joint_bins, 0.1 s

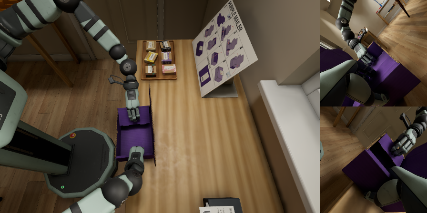R joints 89 40 69 84 37 -26 -125, 510 -132 793, 2 3 -100, 6 100 3, 5, tips 11 28 104, 17 44 103, 4 47 103, -10 48 101. L joints 112 23 26 91 -18 -27 -87, 498 55 840, 1 -21 -98, -7 98 -21, 54, tips 13 -7 105, 17 -73 105, 3 -75 105, -11 -70 102. Torso joints 687. Base. Camera 599 -265 1476, 3 48 -88, 100 -7 0

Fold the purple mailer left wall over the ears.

128 128 128 128 128 128 128 2 128 128 128 128 128 128 128 128 128 128 128 128 131 118 126 124 136 125 131 139 128 127 128 128 128 128 128 129 128 128 129 128 128 128 128 128
